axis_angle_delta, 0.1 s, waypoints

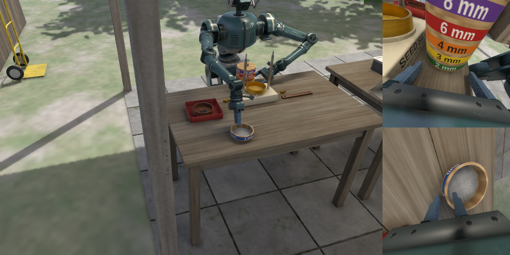R 705 -262 42, 33 -1 -94, 94 -5 33, 30. L 258 55 24, 0 -90 -43, -100 -1 0, 110. Base. Camera 1970 -870 1014, -78 21 -59, 27 96 -2

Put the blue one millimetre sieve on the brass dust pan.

right position: 0.2 0.0 -0.8; rotation: 0.30 -0.92 -0.24 0.1
left position: 0.0 0.0 0.0; rotation: 0.31 -0.51 -0.80 0.3
base: 0.0 0.0 0.0
